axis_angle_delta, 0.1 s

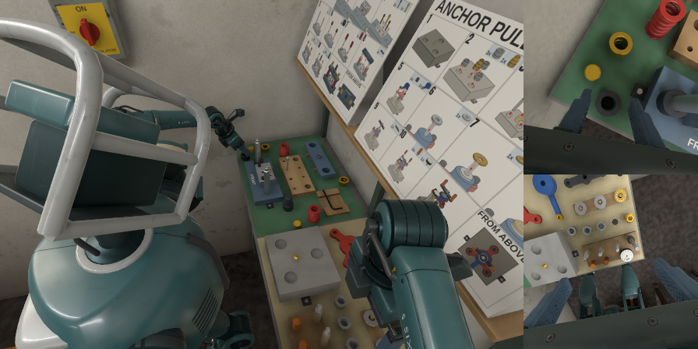R 383 -97 1122, 0 0 -100, 0 -100 0, 110. L 258 656 867, 47 15 -87, 31 -95 0, 49. Base. Camera 202 -268 1605, 9 72 -69, 99 -16 -3

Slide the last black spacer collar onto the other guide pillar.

right position: 0.0 0.0 0.0
left position: 0.1 0.1 -1.7; rotation: 0.06 0.84 0.54 0.1
base: 0.0 0.0 0.0
